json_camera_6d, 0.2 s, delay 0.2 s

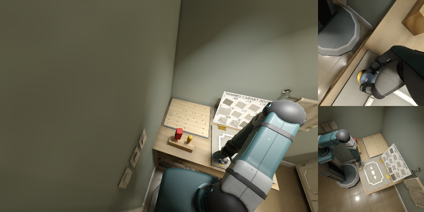R 453 400 851, 55 69 47, -73 12 67, 20, tips 15 27 124, 20 63 125, -1 60 125. Base. Camera 967, 0 -63 -78
{"arm": {"position": [0.453, 0.400, 0.851], "rotation": [-0.410, 0.711, -0.571, -0.729, 0.121, 0.674], "gripper": 0.020, "thumb": [0.015, 0.027, 0.124], "index": [0.020, 0.063, 0.125], "middle": [-0.001, 0.060, 0.125]}, "base": [0.000, 0.000, 0.000]}

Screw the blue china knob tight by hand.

{"arm": {"position": [0.455, 0.396, 0.854], "rotation": [-0.963, 0.212, -0.168, -0.215, -0.219, 0.952], "gripper": 0.005, "thumb": [0.019, 0.066, 0.106], "index": [0.020, 0.039, 0.116], "middle": [0.005, 0.042, 0.115]}, "base": [0.000, 0.000, 0.001]}
